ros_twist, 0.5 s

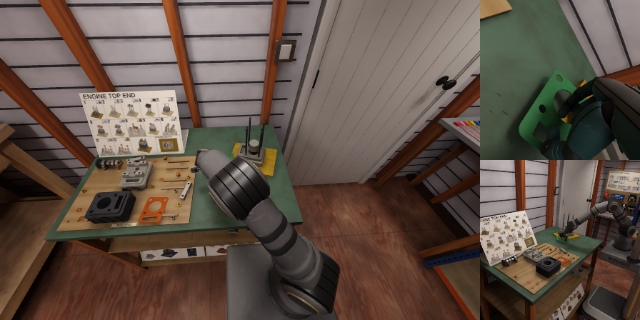R 514 198 28, -1 -25 -97, 99 -14 3, 8, tips 14 24 91, 15 52 91, 5 37 54. Base. Camera 17 155 656, 65 -4 -76, -6 -100 0

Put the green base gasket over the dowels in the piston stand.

twist: {linear: {x: 0.000, y: 0.000, z: 0.192}, angular: {x: 0.00, y: 0.00, z: 0.00}}
gripper: {position: 0.000}
thumb: {thumb_x: 0.000, thumb_y: 0.000, thumb_z: 0.000}
index: {index_x: 0.000, index_y: 0.000, index_z: 0.000}
middle: {middle_x: 0.000, middle_y: 0.000, middle_z: 0.000}
cmd_vel: {linear: {x: 0.000, y: 0.000}, angular: {z: 0.000}}
